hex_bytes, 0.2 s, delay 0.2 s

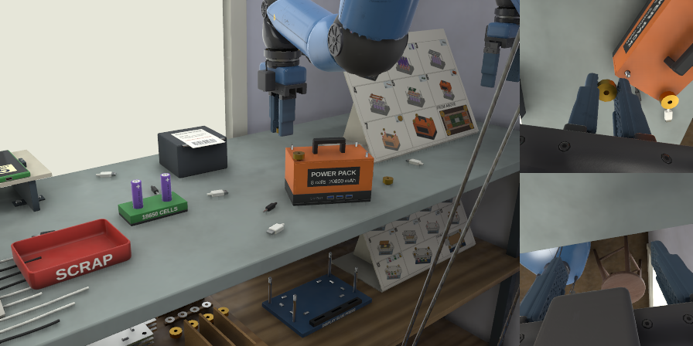R 541 228 1190, 0 100 0, 80 0 60, 94. L 43 289 1005, 0 100 -1, 50 -1 -87, 20. Base. Camera 417, 0 36 93, 100 0 0

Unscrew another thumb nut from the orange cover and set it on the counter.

8008008008008008000007AF7B185D8007FBCD0E03800800800
